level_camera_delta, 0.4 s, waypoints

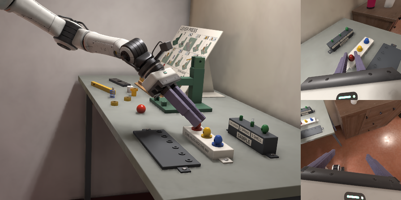R -236 7 432, 43 90 -4, -18 4 -98, 128. L 141 274 937, 70 63 -34, -44 0 -90, 27. Base. Camera 325, 1 24 97, 100 -6 0

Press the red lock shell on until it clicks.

L499491500 B500500500
